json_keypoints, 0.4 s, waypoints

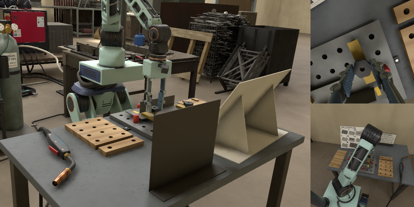R 495 -118 96, 0 0 -100, -14 -99 0, 40. Base. Camera 1360 -931 488, -69 65 -31, 67 74 7
{"arm": {"points": [495.4, -118.0, 216.3, 499.6, -88.0, 96.4, 491.1, -147.6, 96.3]}, "base": [0.0, 0.0, 0.000]}

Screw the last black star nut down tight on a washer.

{"arm": {"points": [495.1, -117.5, 210.3, 499.0, -92.5, 90.3, 492.2, -142.7, 90.3]}, "base": [0.2, -0.2, 0.000]}
